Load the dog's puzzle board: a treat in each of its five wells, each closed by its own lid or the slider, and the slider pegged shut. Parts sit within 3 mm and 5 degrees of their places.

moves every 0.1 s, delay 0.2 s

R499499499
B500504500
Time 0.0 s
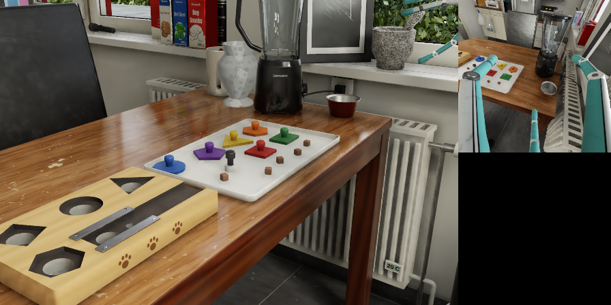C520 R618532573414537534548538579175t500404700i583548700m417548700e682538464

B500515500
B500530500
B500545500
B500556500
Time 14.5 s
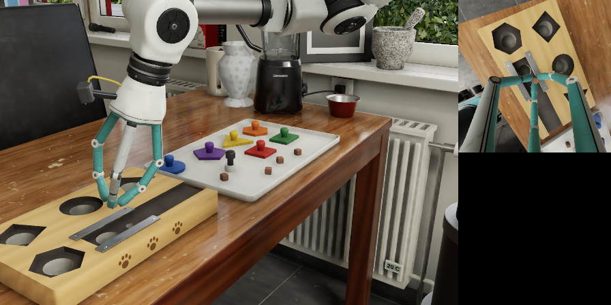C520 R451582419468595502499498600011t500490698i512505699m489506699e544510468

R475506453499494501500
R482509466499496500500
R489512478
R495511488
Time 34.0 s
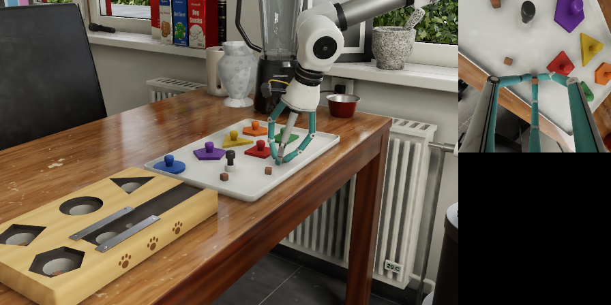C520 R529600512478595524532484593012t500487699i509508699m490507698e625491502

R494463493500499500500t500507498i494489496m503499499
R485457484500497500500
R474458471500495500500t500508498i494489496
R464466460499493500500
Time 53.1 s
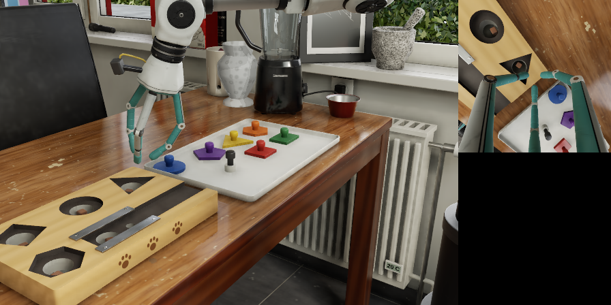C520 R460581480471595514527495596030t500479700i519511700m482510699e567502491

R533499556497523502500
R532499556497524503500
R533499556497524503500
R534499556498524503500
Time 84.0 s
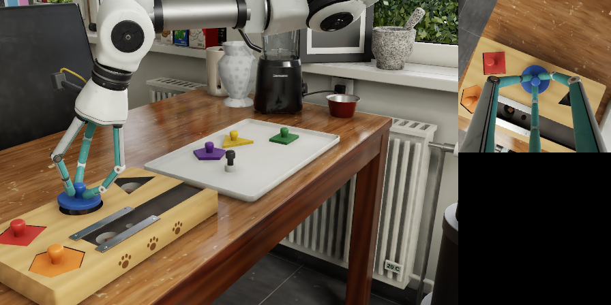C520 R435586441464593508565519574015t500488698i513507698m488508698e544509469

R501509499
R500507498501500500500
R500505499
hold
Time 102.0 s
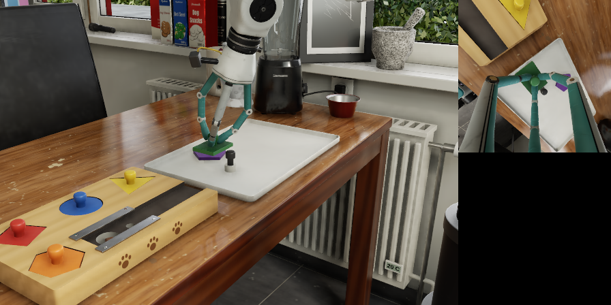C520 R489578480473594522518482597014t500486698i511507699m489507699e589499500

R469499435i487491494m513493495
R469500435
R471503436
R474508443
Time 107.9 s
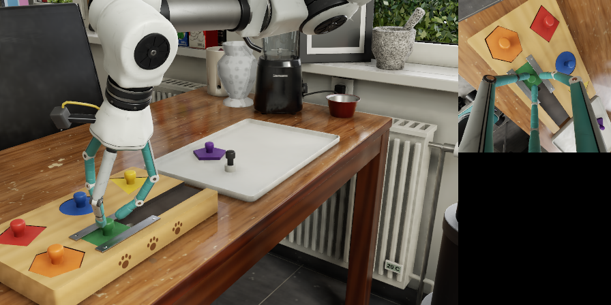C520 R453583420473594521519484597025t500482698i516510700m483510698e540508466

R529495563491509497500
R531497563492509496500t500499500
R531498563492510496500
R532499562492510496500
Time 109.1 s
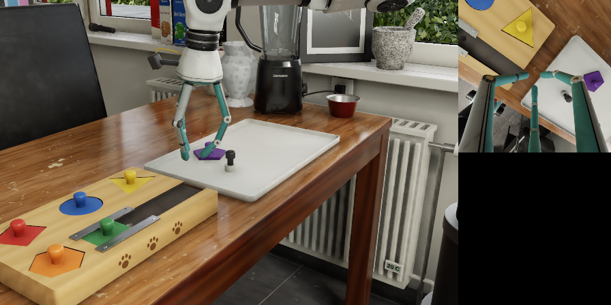C520 R485581479490599503548502588030t500478699i519511700m482510699e580502496

R532507550498508494500
R526511541499507495500
R519515528500505496500
R511516516
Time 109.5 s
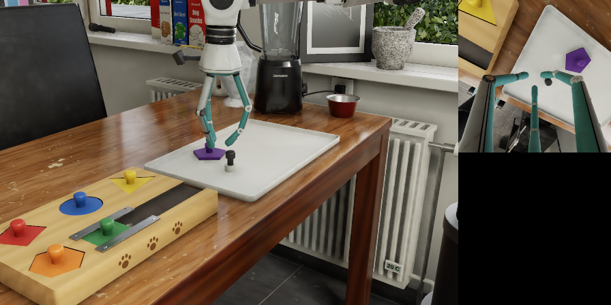C520 R496583497498600500557501582030t500478699i519511700m482510699e587499499

R505513507
hold
hold
R500500498500500500500
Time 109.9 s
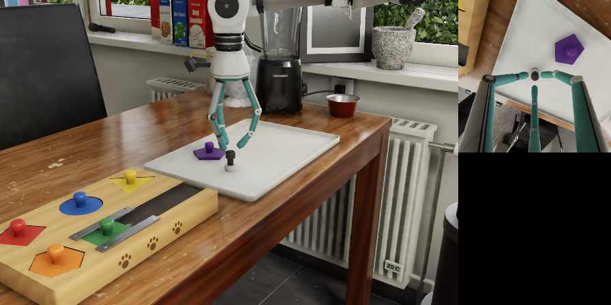C520 R500588503501600500560500580030t500478699i519511700m482510699e588500499

hold
hold
R501507498t500502500i497499500m501499501
R501515497t500504500i495498500m503498501
R501515497t500504500i495497500m504498500
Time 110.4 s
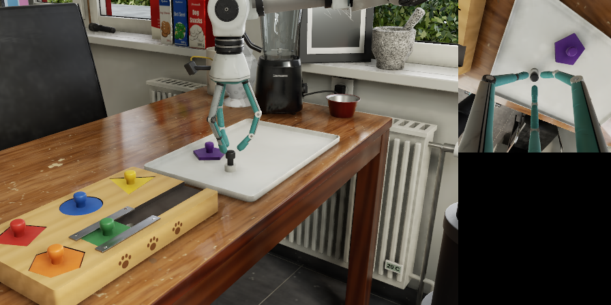C520 R500588503501600500560500580030t500478699i519511700m482510699e588500499

Rt500504500i496497500m505497500
R500502499t500504500i496497500m505497500
Rt500504500i495497500m505497500
Rt500503499i494497498m506497498
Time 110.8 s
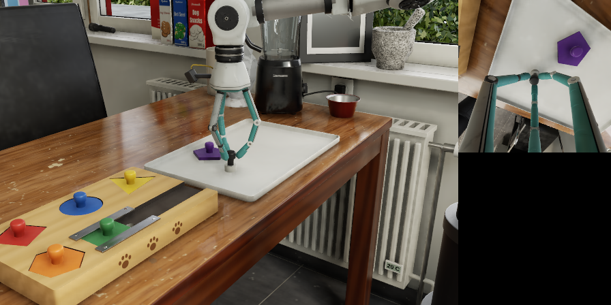C520 R500593502501600500560500580020t500483699i513508700m486508700e587502498

Rt500509496i486492494m513492494
Rt500515494i479488490m521488490
Rt500516494
Rt500515495
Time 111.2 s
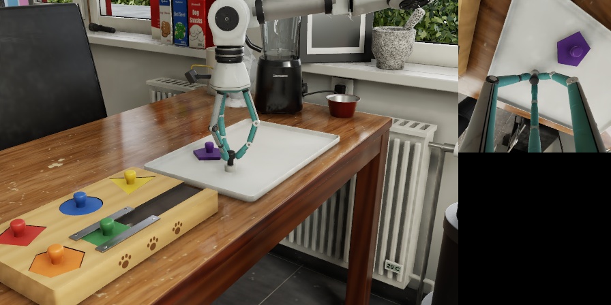C520 R501593502501600500560500580017t500485699i512507700m487507700e588502498

R500497498
R500490498
R500481498
R499470497
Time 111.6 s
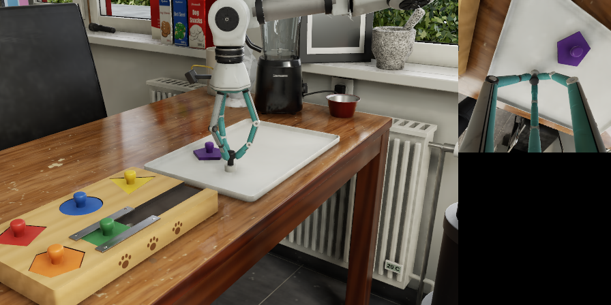C520 R501593502501600500560500580016t500485698i512507699m487507699e588502498

R496462493
R489457480
R480457467
R471467452
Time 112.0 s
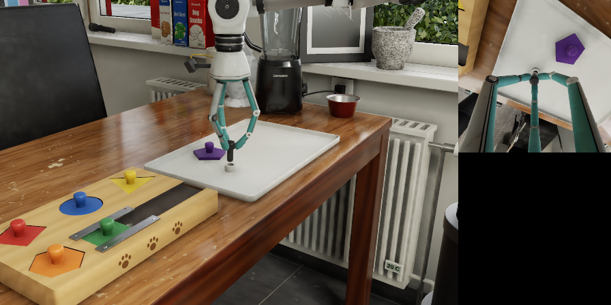C520 R500584501500600500560500580016t500485698i512507699m487507699e588498500

R466479443500499500500
R464490437
R463496436
R463498434
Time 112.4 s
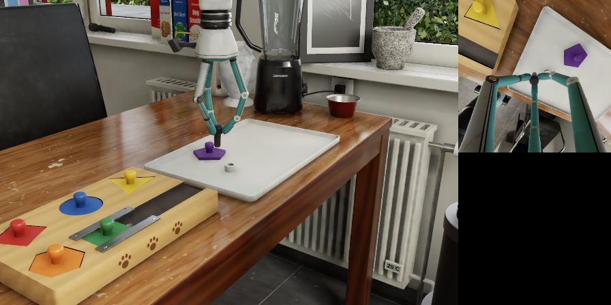C520 R491574487500600500559500580016t500485698i512507699m487507699e577498497

R464499434500499500500e455511473
R465499434e456511470
R466499433500499500500
R467498433500499500500
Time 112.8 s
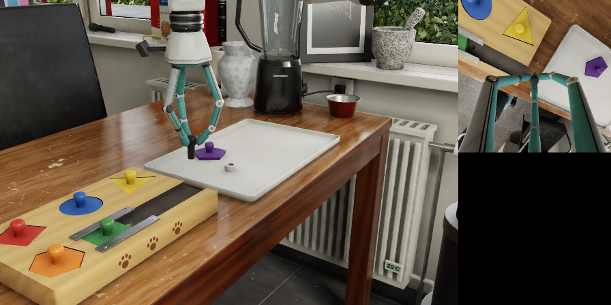C520 R478573466500600500559500581016t500485698i512507699m487507699e562501489

R468499433t500514496i479490491m521488491
R468502433500499500500
R470506436
R476514447
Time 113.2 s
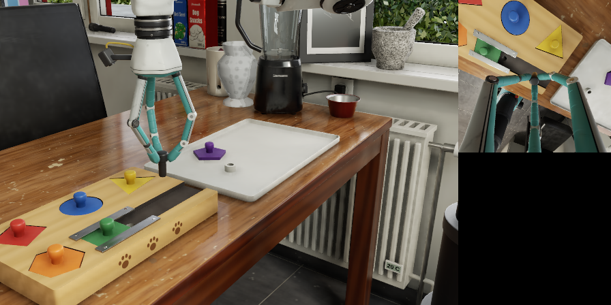C520 R467574445501600500558500581016t500485698i512507699m487507699e547502478

R483521461
R492525478
R497524489e499512488
R500516496e502510494
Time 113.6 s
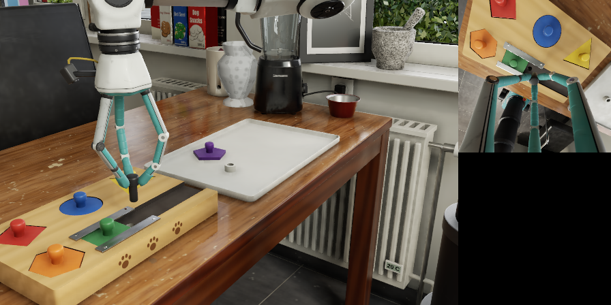C520 R459579429501600500558499582016t500485699i512507699m487507699e538504467

hold
hold
hold
R500499499
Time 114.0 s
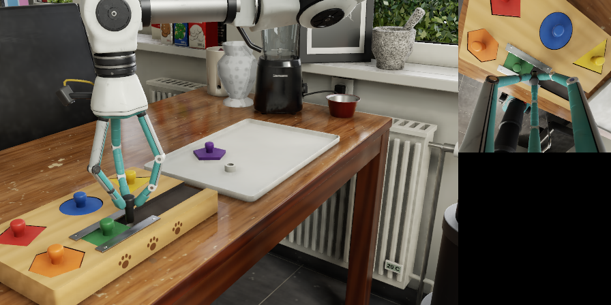C520 R459584427501600500558499582016t500485699i512507699m487507699e539507466

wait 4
R500499499
hold
hold
R500500499
R500502498500499500500
R500503498
R501504498
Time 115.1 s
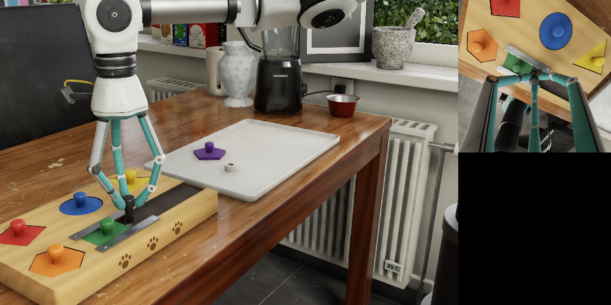C520 R459584428501600500557500582016t500485699i512507699m487507699e539507466

R501505499
R501506499
R500506499
R500506499
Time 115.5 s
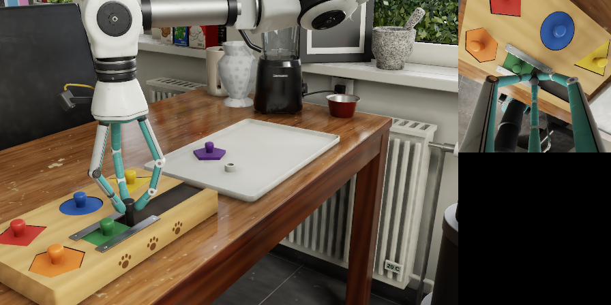C520 R459586427501600500557500582016t500485699i512507699m487507699e539507465

R500506499
R500507499
R500507498
R500507498
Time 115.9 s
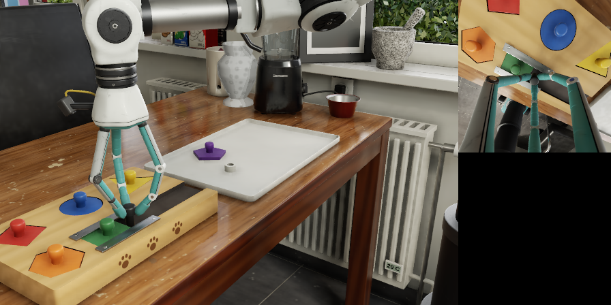C520 R459588427501600500557500582016t500485699i511507699m487507699e539508465

R500505499
R501503499
hold
Rt500513496i479489491m522489490
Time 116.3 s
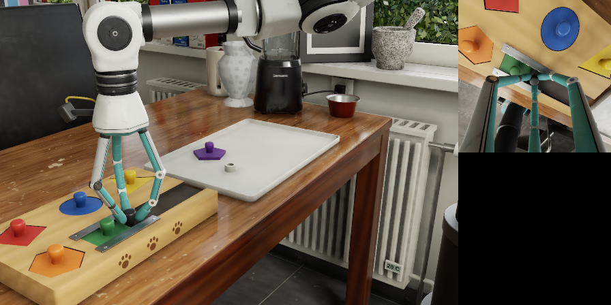C520 R459590427501600500557500582016t500485699i511507699m487507699e539509464

hold
R500499499
Rt500510497i484492493m517491493
Rt500503499i494497498m506497498
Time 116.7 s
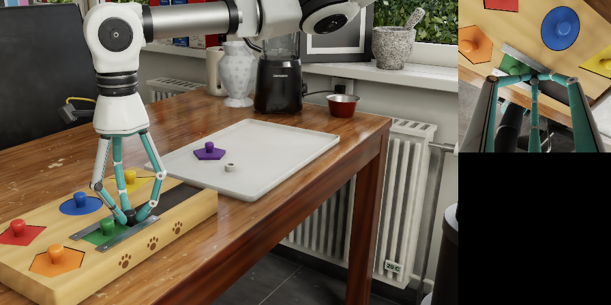C520 R459591427501600500557500582016t500485699i512507699m488507699e539509464

R500498499t500499500i501500500m499500500
R500497499t500499500i501501500m499501500
R500495499t500498500i501501500m499501500
R500492499t500498500i501501500m498501500
R501489499t500496500i505503500m496502500
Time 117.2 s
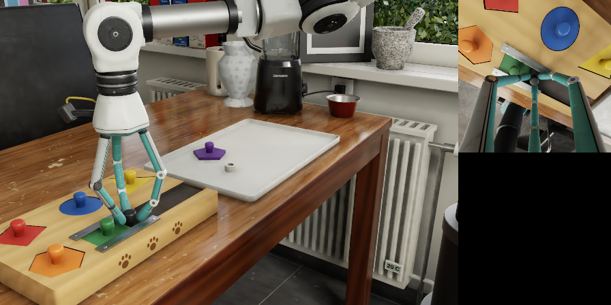C520 R459590427501600500557500582021t500483699i514508700m485509700e539509464

R501483499t500496500
R502477498500500502500
R506468498501500506500t500499501
R512462498501500511500
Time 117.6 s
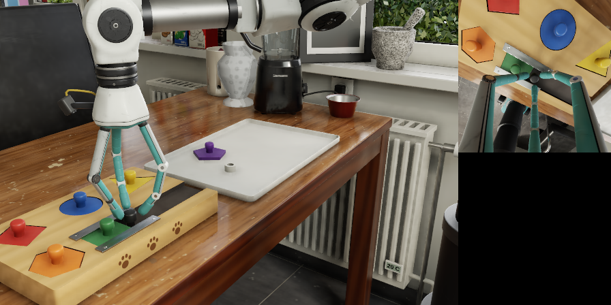C520 R459586427500600500557500582030t500478699i518511700m482511700e539507466

R517459498501500515500e529499531
R521461497501500517500
R520468497501500516500
R517475497501500514500
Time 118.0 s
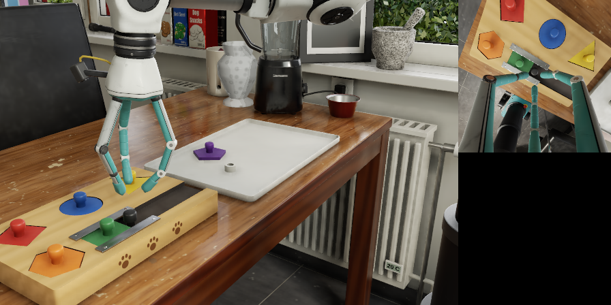C520 R462573427486599501556507582031t500478700i519511700m482511700e547506475

R513483497501500511500
R509488497501500509500
R506492498
hold
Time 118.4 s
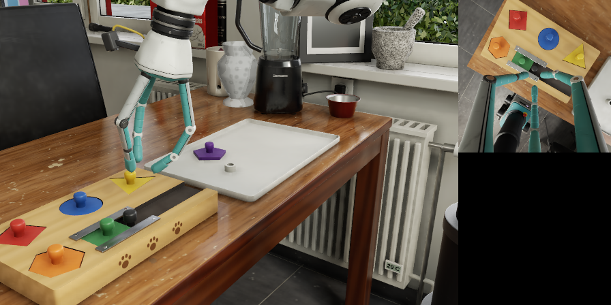C520 R466567427471596502555514582031t500478700i519511700m482511700e555507481

hold
R500499498
hold
hold
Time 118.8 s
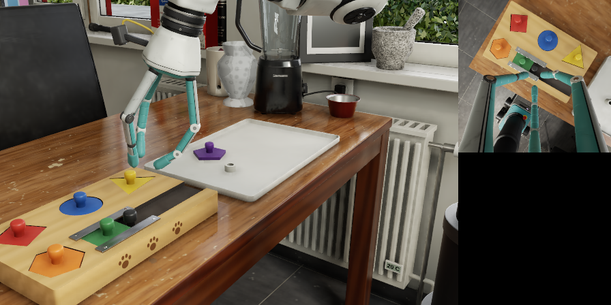C520 R467566427469595503555515582031t500478700i519511700m482511700e556507482

hold
hold
hold
hold
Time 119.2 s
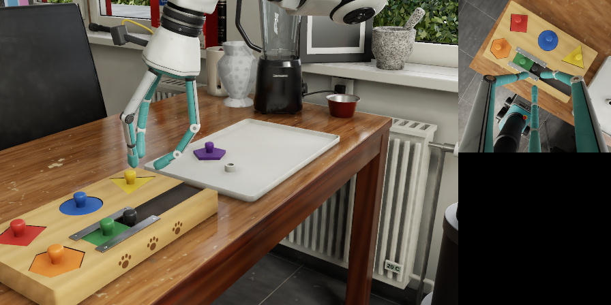C520 R467566427469595503555515582031t500478700i519511700m482511700e556507482

hold
hold
hold
hold
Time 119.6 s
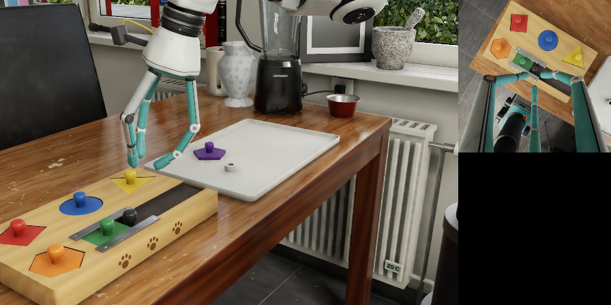C520 R467566427469595503555515582031t500478700i519511700m482511700e556507482

done
